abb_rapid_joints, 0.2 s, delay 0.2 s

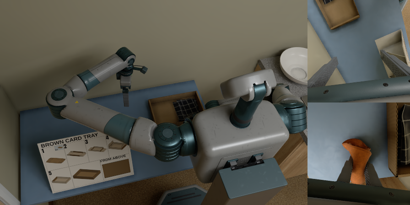R joints 45 33 -94 117 -137 83 16, 368 -111 14, -1 0 -100, 96 -29 0, 29. L joints 86 57 -89 118 87 -89 -43, 523 301 319, 0 0 -100, -97 26 0, 128. Torso joints 891. Base. Camera -386 438 1550, 55 -17 -82, -24 -97 4
T_ROB_R: MoveAbsJ [45.1,32.5,-94.5,116.9,-136.9,83.2,15.7], vmax, fine, tool0;
T_ROB_R: g_MoveTo 28.7;
T_ROB_L: MoveAbsJ [85.8,56.9,-88.8,118.5,86.9,-89.1,-43.2], vmax, fine, tool0;
T_ROB_L: g_MoveTo 127.5;
Set_torso [890.6];
Set_base [0.0,0.0,0.0];

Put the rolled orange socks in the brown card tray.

T_ROB_R: MoveAbsJ [47.2,32.9,-93.6,120.5,-134.6,86.2,17.2], vmax, fine, tool0;
T_ROB_R: g_MoveTo 25.6;
T_ROB_L: MoveAbsJ [85.7,56.9,-88.8,118.5,86.8,-89.0,-43.2], vmax, fine, tool0;
Set_base [-0.1,0.0,0.0];
